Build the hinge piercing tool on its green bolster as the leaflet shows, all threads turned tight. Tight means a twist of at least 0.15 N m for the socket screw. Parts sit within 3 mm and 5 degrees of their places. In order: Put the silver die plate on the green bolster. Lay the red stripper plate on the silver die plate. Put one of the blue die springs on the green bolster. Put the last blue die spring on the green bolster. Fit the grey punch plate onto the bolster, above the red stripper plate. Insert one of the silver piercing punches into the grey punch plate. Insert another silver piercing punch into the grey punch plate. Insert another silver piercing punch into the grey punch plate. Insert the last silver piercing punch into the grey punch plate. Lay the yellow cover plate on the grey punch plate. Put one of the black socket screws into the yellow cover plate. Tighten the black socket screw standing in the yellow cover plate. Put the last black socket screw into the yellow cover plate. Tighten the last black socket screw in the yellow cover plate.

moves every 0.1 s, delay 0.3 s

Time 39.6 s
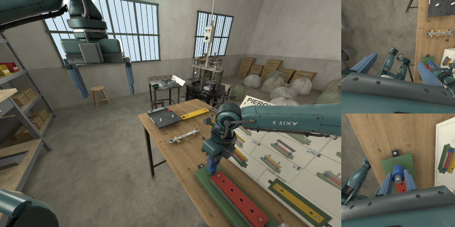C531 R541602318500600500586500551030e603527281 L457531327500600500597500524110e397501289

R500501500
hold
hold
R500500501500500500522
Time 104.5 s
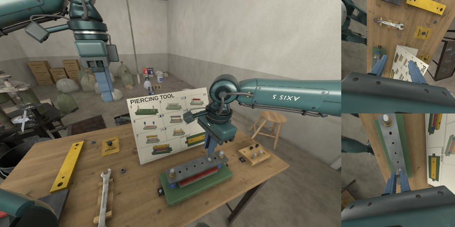C531 R531582318500600500464500593011e597521283 L457532327500600500463500593058e397502290

hold
hold
hold
hold
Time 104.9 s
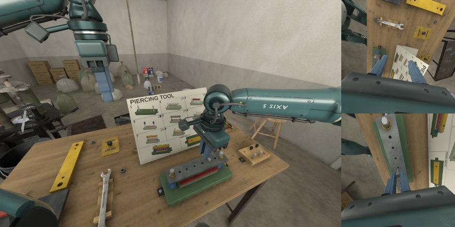C531 R530586318500600500464500593011e597523284 L457532327500600500463500593058e396502290

hold
R500501500
R499503500
R499506500e498499501
R499506500
R500505500
R500506500
R500506500
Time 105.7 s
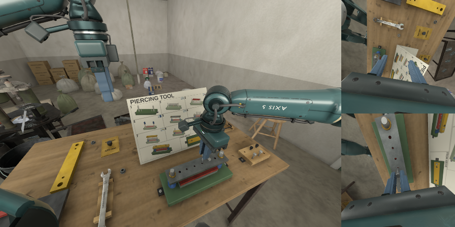C532 R530588318500600500464500593011e597523284 L457532327500600500463500593058e396502290

R500506500
R500506500
R500506500
R500506500
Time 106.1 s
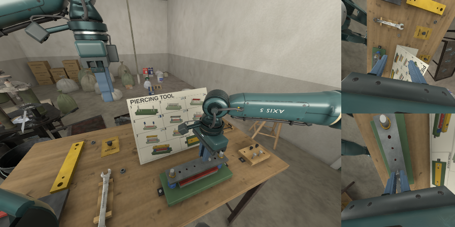C531 R530590318500600500464500593011e597524284 L457532327500600500463500593058e396502290

R500505500
R500505500
R500506500
R500506501
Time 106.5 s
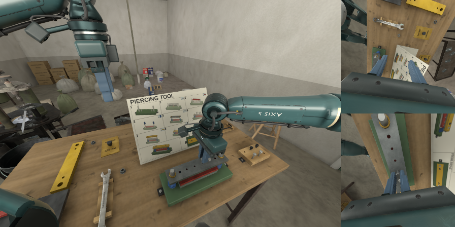C531 R530593318500600500464500593011e597526285 L457532327500600500463500593058e396502290

R500506501
R500506501
R500506501
R500506501
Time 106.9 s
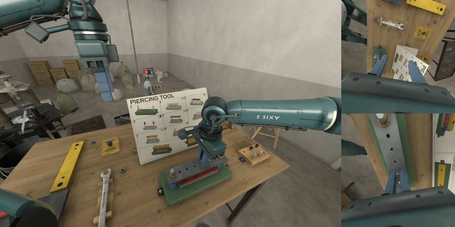C531 R530595318500600500464500593011e597527285 L457532327500600500463500593058e396502290

R500506500
R500504500
R500500500
hold
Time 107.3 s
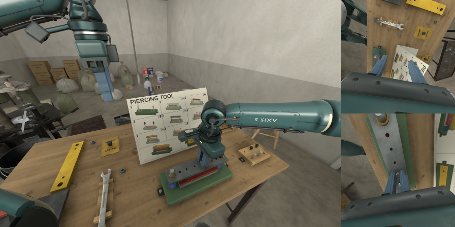C531 R530598318500600500464500593011e597528286 L457532327500600500463500593058e396502290

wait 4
R500500501500500500517
hold
hold
hold
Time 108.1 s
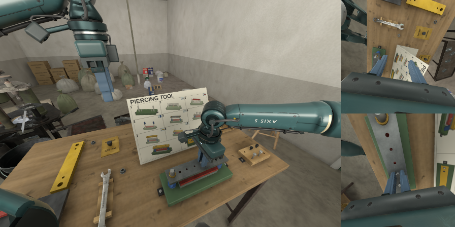C531 R530598318500600500464500593016e597528286 L457532327500600500463500593058e396502290

hold
R500492499
R500482499
R506475501
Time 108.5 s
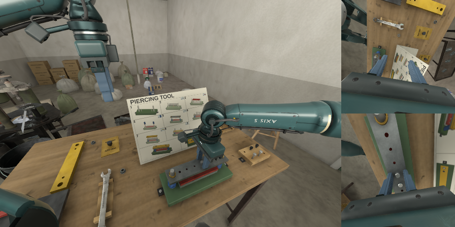C531 R530598318500600500464500593028e597528286 L457532327500600500463500593058e396502290

R514473504
R530479508
R545488512
R557497515
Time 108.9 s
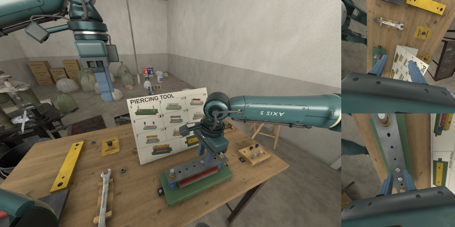C531 R533588319500600500464500593028e599524283 L457532327500600500463500593058e396502290

R562503517
R562510517e524509479
R561517517e520510481
R561521517e517513484
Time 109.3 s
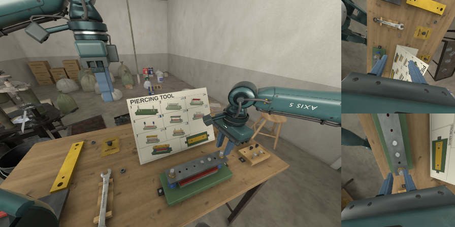C531 R559586326500600500464500593028e611526274 L457532327500600500463500593058e396502290

R560523517500500500500e513514488
R556522515
R550520513
R537516510
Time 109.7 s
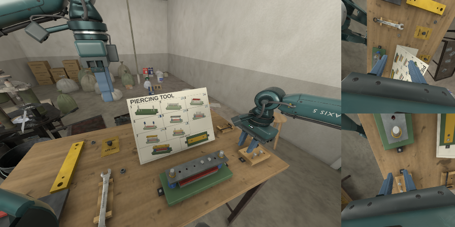C531 R582594332500600500464500593028e618531267 L457532327500600500463500593058e396502290

R523513507
R511507504
hold
hold
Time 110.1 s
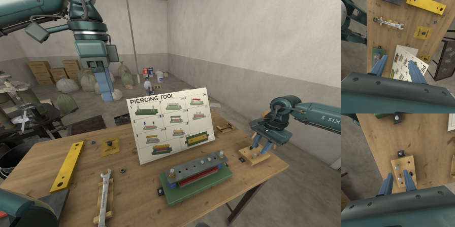C531 R598602337500600500464500593028e620536265 L457532327500600500463500593058e396502290

hold
R500500500
hold
hold
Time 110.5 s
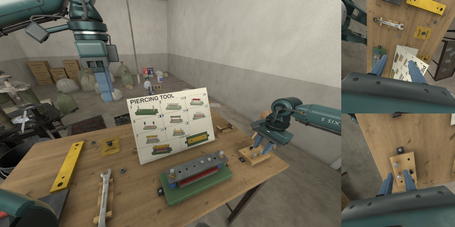C531 R599602337500600500464500593028e620536265 L457532327500600500463500593058e396502290

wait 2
R507504503
R514508505
R512512505
R507514503
R502509501
R501503500
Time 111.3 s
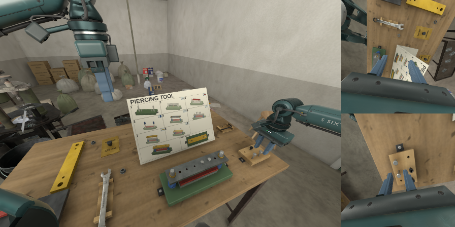C532 R603605338500600500464500593028e620538266 L457532327500600500463500593058e396502290

hold
hold
R500500500500500500471
hold
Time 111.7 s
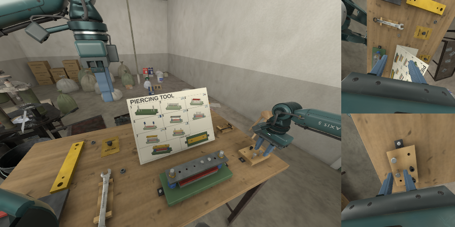C531 R604608339500600500464500593028e620539266 L457532327500600500463500593058e396502290

hold
hold
hold
hold
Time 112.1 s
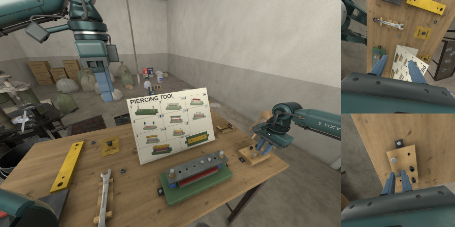C531 R604608339500600500464500593012e620539266 L457532327500600500463500593058e396502290

R499495500
R499486500
R497475499
R494466498
R484465495
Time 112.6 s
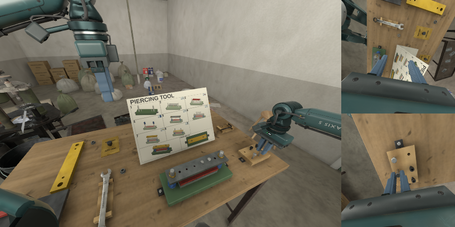C532 R604605339500600500464500593011e620538266 L457532327500600500463500593058e396502290

R470470491
R457476487e496485502
R448478484e494483503
R443479483
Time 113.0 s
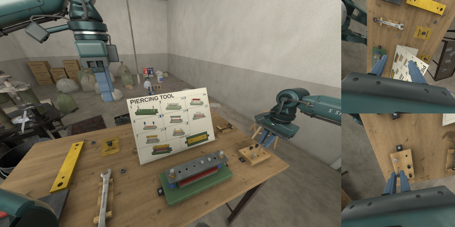C531 R597591337500600500464500593011e620532265 L457532327500600500463500593058e396502290

R441479483
R441480483
R440482483
R440488482e476485519
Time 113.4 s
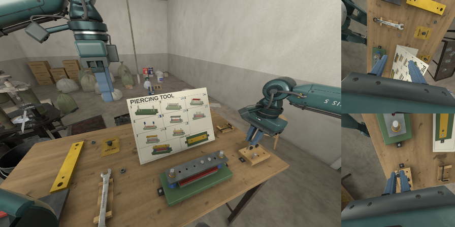C531 R573582330500600500464500593011e616526268 L457532327500600500463500593058e396502290

R440495482
R440501483
R441505484
R449509486500500500500
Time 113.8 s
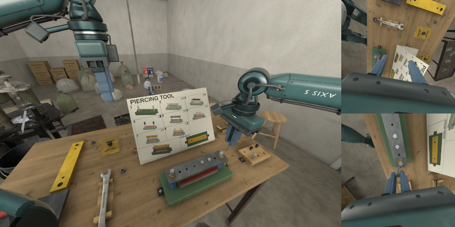C531 R544577321500600500464500593011e607520276 L457532327500600500463500593058e396502290

R461514488
R476518493
R489519497
R498515500
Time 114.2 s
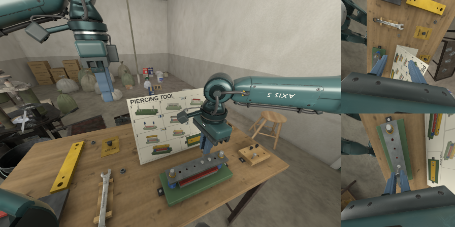C531 R525580316501600500464500593011e594519285 L457532327500600500463500593058e397502290

R500507500
hold
hold
hold
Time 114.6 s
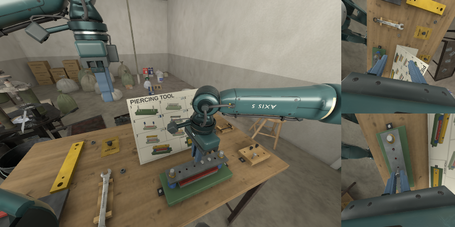C531 R522586315500600500464500593011e592522287 L457532327500600500463500593058e396502290

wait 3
R500501501
R500504501
R500506500e499499500
R500506499
R500505500
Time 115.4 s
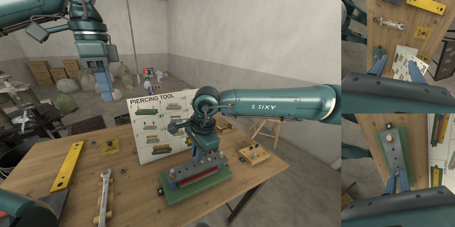C531 R522587315500600500464500593011e592522287 L457532327500600500463500593058e396502290

R500506500
R500506500
R500506500
R500506500
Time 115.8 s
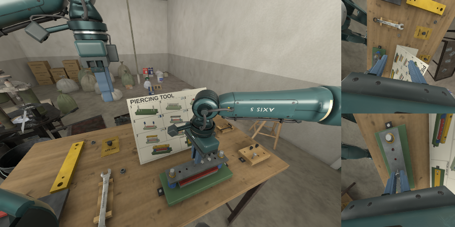C531 R523589315500600500464500593011e591522287 L457532327500600500463500593058e396502290

R500506500
R500506500
R500505500
R500505500
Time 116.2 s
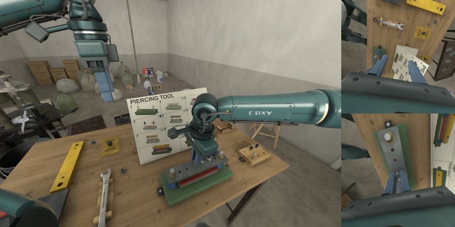C531 R523592315500600500464500593011e591523287 L457532327500600500463500593058e396502290

R500506500
R500506500
R500505500
R500505500
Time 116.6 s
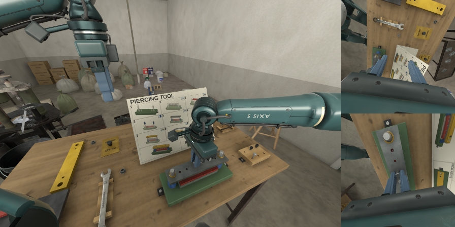C531 R523594315500600500464500593011e591525288 L457532327500600500463500593058e396502290

R500506500
R500506500
R500506500
R500504500
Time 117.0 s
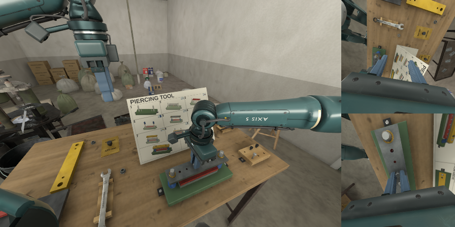C531 R523597315500600500464500593011e591526288 L457532327500600500463500593058e396502290

R500500500
hold
hold
hold
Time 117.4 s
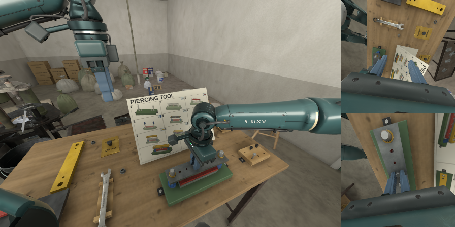C531 R523598315500600500464500593011e591526288 L457532327500600500463500593058e396502290

hold
hold
R500500500500500500517
hold
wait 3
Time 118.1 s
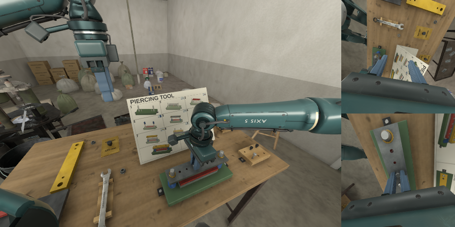C531 R523598315500600500464500593021e591526288 L457532327500600500463500593058e396502290

R500494500
R500485500
R504477501
R511473503
